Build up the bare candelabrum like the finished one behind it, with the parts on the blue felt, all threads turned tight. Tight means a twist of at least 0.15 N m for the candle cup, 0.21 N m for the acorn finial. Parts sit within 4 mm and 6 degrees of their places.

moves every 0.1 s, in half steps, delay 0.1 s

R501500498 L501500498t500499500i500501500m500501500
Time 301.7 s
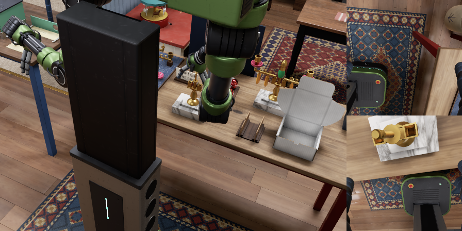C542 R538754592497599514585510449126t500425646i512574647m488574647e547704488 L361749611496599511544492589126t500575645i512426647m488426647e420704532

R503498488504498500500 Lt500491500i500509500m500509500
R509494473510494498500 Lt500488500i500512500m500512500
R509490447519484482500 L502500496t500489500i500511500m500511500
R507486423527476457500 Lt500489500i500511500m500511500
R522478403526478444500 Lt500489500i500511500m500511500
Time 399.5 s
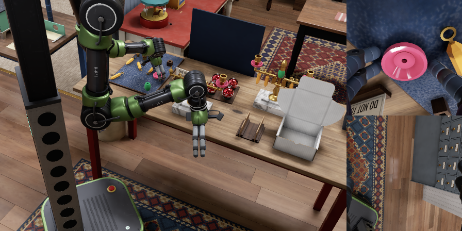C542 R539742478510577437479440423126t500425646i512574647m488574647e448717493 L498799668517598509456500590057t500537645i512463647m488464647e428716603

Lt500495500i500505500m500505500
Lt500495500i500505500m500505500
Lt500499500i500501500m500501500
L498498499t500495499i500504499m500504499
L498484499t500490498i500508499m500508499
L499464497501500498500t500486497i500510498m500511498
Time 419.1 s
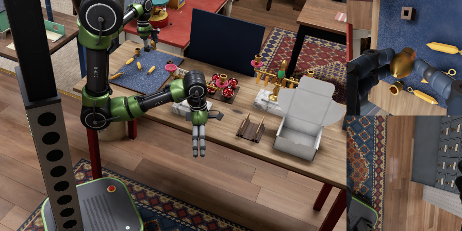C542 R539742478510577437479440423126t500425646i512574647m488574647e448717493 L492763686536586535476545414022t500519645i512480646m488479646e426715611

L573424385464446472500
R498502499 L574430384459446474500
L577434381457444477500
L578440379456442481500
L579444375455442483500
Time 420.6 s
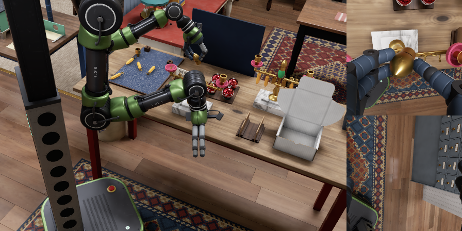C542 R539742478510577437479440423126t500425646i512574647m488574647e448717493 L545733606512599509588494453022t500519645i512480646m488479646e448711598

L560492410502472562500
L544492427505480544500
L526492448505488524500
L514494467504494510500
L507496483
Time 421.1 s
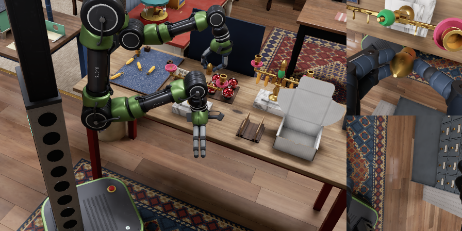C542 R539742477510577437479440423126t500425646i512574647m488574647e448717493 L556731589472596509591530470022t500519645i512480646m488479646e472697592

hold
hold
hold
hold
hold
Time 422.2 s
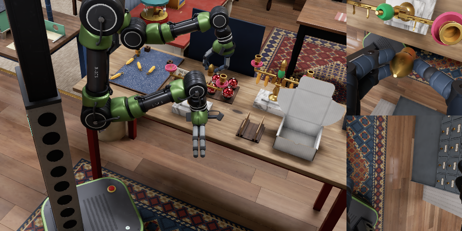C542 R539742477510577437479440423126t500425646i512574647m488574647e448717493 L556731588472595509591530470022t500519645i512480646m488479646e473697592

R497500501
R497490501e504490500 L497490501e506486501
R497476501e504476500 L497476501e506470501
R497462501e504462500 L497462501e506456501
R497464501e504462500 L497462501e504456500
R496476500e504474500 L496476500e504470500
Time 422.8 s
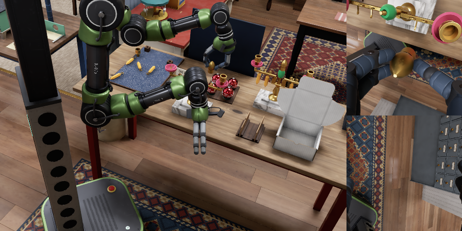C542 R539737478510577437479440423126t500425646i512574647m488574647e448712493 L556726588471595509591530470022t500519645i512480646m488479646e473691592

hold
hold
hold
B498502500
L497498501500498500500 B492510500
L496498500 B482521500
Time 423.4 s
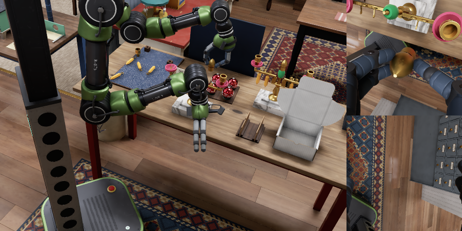C542 R539736478510577438480440423126t500425646i512574647m488574647e446710494 L556725588471595509591530470022t500519645i512480646m488479646e471690592

B473533500
B466541500
B464544500
Lt500490497m500509497 B465542500
B470536500
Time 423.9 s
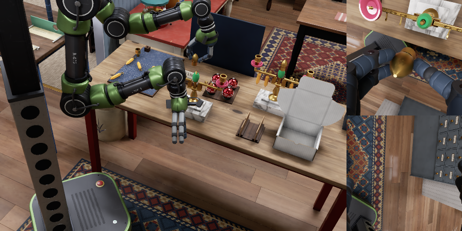C542 R515735489510577437479440423126t500425646i512574647m488574647e422710505 L532724599472595509591530471022t500519645i512480646m488479646e447690604

B478526500
B489514500
hold
hold
hold
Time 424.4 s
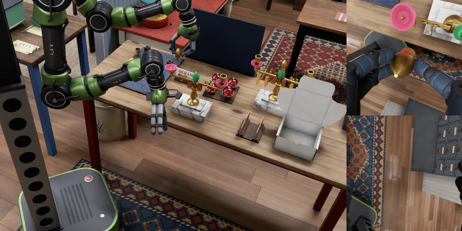C542 R505735494510577437479440423126t500425646i512574647m488574647e415710510 L522724604471595509591530471022t500519645i512481646m488480646e439690608

hold
hold
hold
hold
hold
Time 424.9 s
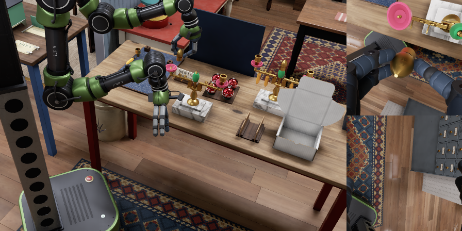C542 R505735494510577437479440423126t500425646i512574647m488574647e414710510 L522724604471595509591530471022t500519645i512481646m488480646e439690608

hold
hold
hold
R496500500
L497500501500500496500
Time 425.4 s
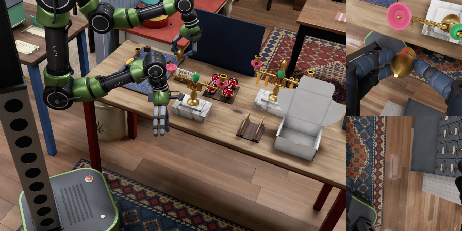C542 R506736494510577437479440423126t500425646i512574647m488574647e414710510 L523724604471595509591530471022t500519645i512481646m488480646e439690608

L504502502500500485500
L515506500499502471500
L526510500498502454500
L540514498497502446500
L564524497498502460500
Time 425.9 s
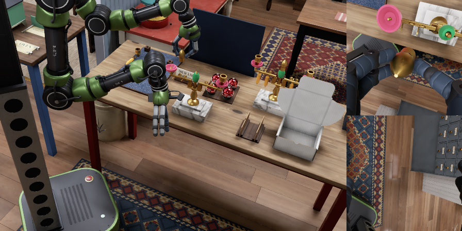C542 R506736494510577437479440423126t500425646i512574647m488574647e414710510 L526726604490599509595512470022t500519645i512481646m488480646e431696608

L582532496498500484500
L574538499501500518500
L548538499502498540500
L522528499502498546500
L507518499501498538500
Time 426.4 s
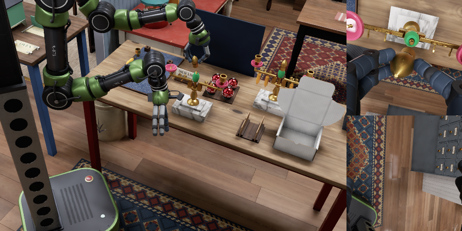C542 R506736494510577437479440423126t500425646i512574647m488574647e414710510 L540733603487599509594515470022t500519645i512481646m488480646e447683608

L497512501500498526500
L493508501500500515500
L493506501
hold
hold
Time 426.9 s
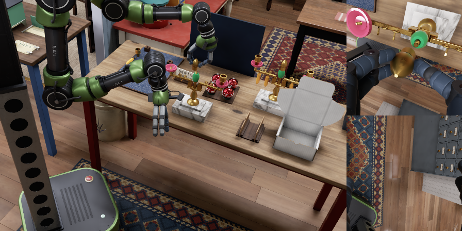C542 R505735494510577437479440423126t500425646i512574647m488574647e414710510 L540735603471595509591530471022t500519645i512481646m488480646e454675607

hold
hold
hold
L498500504
L506502511499500497500
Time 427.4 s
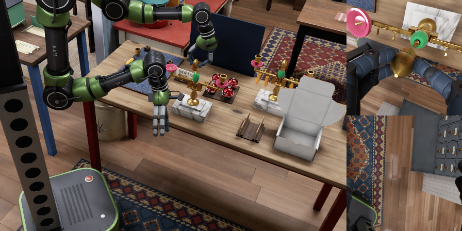C542 R505736494510577437479440423126t500425646i512574647m488574647e414710510 L540736603471595509591530471022t500519645i512481646m488480646e454675607

L512506518499500493500
L513512516497500492500
L506520511
L500520504498500495500
L497518501
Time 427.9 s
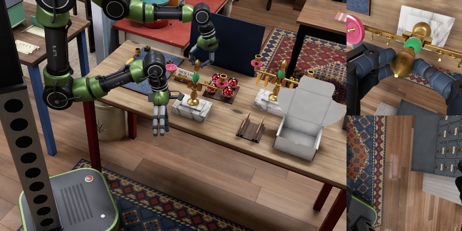C542 R506736494510577437479440423126t500425646i512574647m488574647e414710510 L543738606475597507592526470022t500519645i512481646m488480646e454675609

L497518501
L497518501500500500500
hold
hold
hold
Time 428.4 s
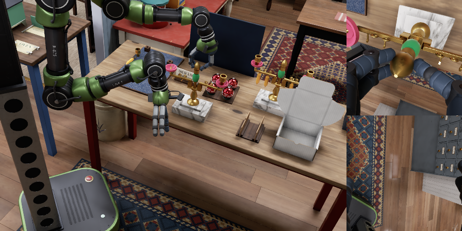C542 R505736494510577437479440423126t500425646i512574647m488574647e414710510 L543741606476597507592525470022t500519645i512481646m488480646e454675609

L496502498500548500500
L494502498500598500500
L493502495500634500500
L491502496500644500500
L490502498500646500500
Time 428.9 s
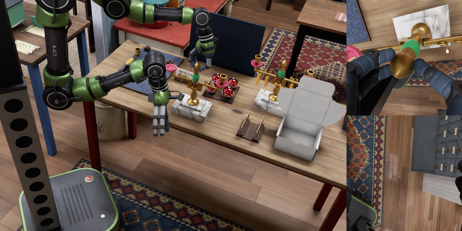C542 R506736494510577437479440423126t500425646i512574647m488574647e414710510 L543741605485597522554526420022t500519645i512481646m488480646e455673609

L489502500497648501500
L488502502499648502500
L490502502499648502500
L490502504499648502500
L491502507499648502500
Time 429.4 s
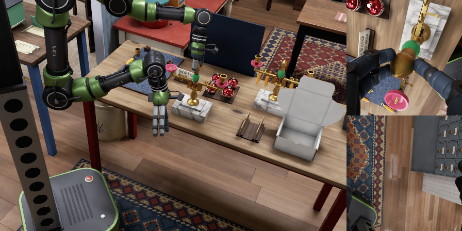C542 R505735494510577437479440423126t500425646i512574647m488574647e414710510 L542741605513597523452526416022t500519645i512481646m488480646e457670609

L492502508501646503500
L492502508501646503500
L493502510501646503500
L495502511502648501500
L498502510502648501500
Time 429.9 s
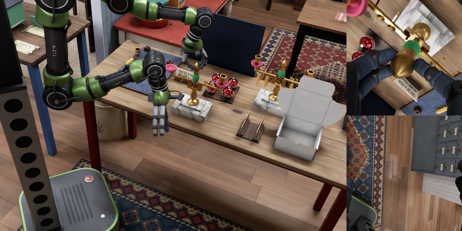C542 R505736494510577437479440423126t500425646i512574647m488574647e414710510 L541741606525597499403526505022t500520645i512481646m488481645e459668608

L500502511502648501500
L501502509502646501500
L503502508503646499500i500507498m500507498
L504502506503646499500
L504502506503648499500
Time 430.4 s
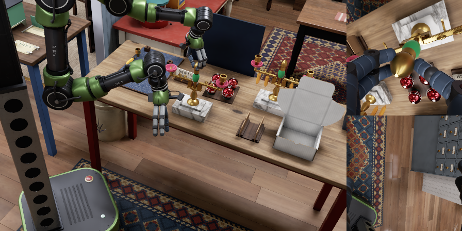C542 R505735494510577437479440423126t500425646i512574647m488574647e414710510 L541741606510597476461526588022t500520645i512481646m488480646e457671608

L505502504503648499500
L506502502501646498500
L504502500501646498500
L505502498501646498500
L503502497501646498500
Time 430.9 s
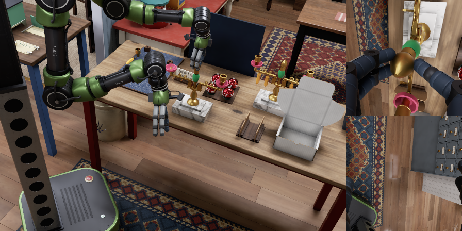C542 R505736494510577437479440423126t500425646i512574647m488574647e414710510 L542742606484597480562526574022t500519645i512481646m488480646e454674608

L502502496501638498500
L501502498501596498500
L500502500501550498500
hold
hold
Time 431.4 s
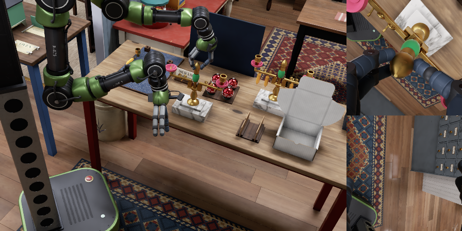C542 R505735494510577437479440423126t500425646i512574647m488574647e414710510 L543742606476597495595525521022t500519645i512481646m488480646e453675608

hold
Lt500492497i500506498m500506498
L497502501499492502500t500497499i500502499m500502499
L497502503497452507500t500501500i500499500m500499500
L494502504495404511500t500502500i500498500m500498500
L493502506496368509500t500503500i500497500m500497500
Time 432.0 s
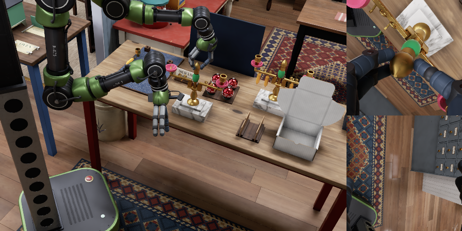C542 R505736494510577437479440423126t500425646i512574647m488574647e414710510 L543742606475596487586529543025t500521645i512479646m488478646e456672609

L491502505498356504500t500504500i500496500m500496500
L491500505500352500500t500508500i500493500m500495500
L490500504501352498500t500507500i500495500
L490498504500352500500t500504500m500498501
L490500502502354501500
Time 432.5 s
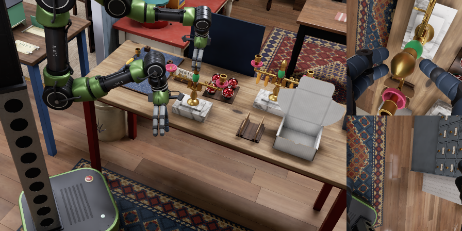C542 R505735494510577437479440423126t500425646i512574647m488574647e414710510 L542742606500595469500531595040t500529645i512472646m488472646e456673609

L492500499502354501500
L493502497502354501500
L493500495500352500500
L493500495500352500500i500500501
L493500495500352500500
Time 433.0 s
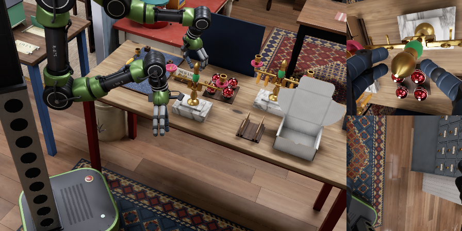C542 R506736494510577437479440423126t500425646i512574647m488574647e414710510 L541742606527595487414530542040t500529645i512472646m488472647e455673608

L493500495500354500500
L495500496500354500500
L500500496500354500500
L500502496498352499500
L502500496498352499500
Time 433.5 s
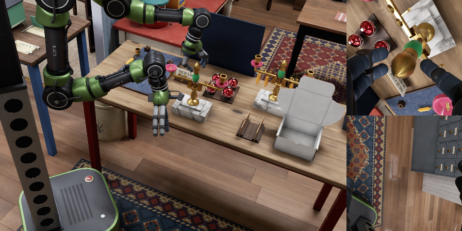C542 R505736494510577437479440423126t500425646i512574647m488574647e414710510 L542742605524595519424531442040t500529645i512472647m488472647e456673608

L501500498498352499500
L503500499498352499500
L503502499498352499500
L504500502498352499500
L503500503500354500500
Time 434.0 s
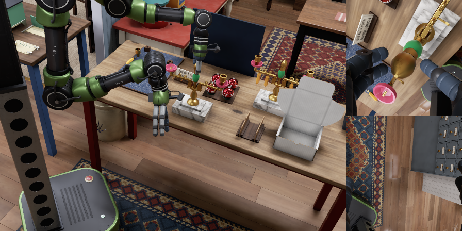C542 R505736494510577437479440423126t500425646i512574647m488574647e414710510 L542742605493595530519531407040t500529645i512472647m488472647e457671608

L502500505501354498500i500501500m500501500
L502502505501354498500t500496499i500504499m500503499
L502500505499362497500t500497500i500504500m500504500
L501500503499402497500t500489500i500511500m500511500
Lt500498500i500502500m500502500
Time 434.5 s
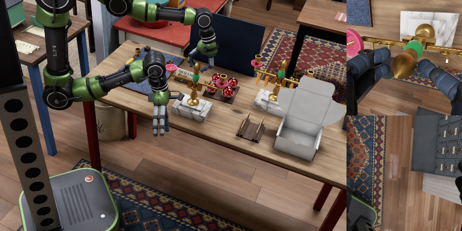C542 R505736494510577437479440423126t500425646i512574647m488574647e414710510 L543742606471595510590531468031t500525645i512477647m488477647e457670608

L498500499501484498500t500493498i500506498m500505498
L496500498500506500500t500492497i500507497m500507497
L494500498500550500500t500496499i500504499m500505499
L493500495500598500500t500496499i500504499m500505499
L492500494500632500500t500495499i500504499
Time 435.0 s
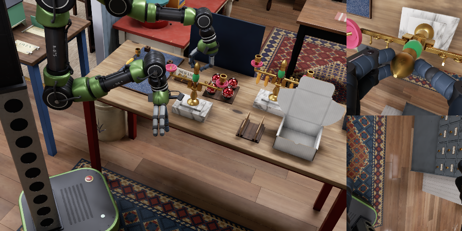C542 R506736494510577437479440423126t500425646i512574647m488574647e414710510 L543742605474595515583531453024t500521644i512480646m488480646e457671608

L491502496500644500500t500493498i500506499m500505499
L490502498499646502500
L490502498499646502500t500492498m500506499
L489500500499648502500t500491497i500507498m500507498
L488502502497648501500t500490497
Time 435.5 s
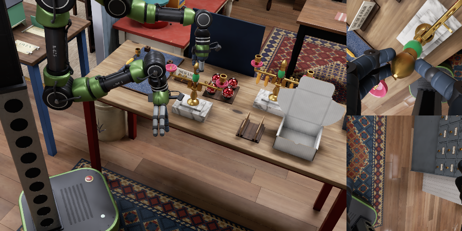C542 R505736494510577437479440423126t500425646i512574647m488574647e414710510 L542742605501595531496531405023t500521644i512481646m488480646e456672608

L490502504497648501500
L491500507500646500500
L490500509500646500500
L492500509500646500500
L495502511501648503500
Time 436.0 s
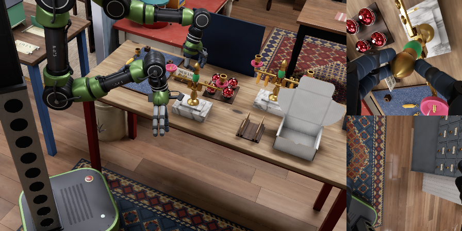C542 R505736494510577437479440423126t500425646i512574647m488574647e414710510 L541742605528595512413530462022t500520644i512481646m488481646e455674608

L497502512502648501500
L500500511502648501500
L500500511500646500500
L502500510502646501500
L505502509501648498500
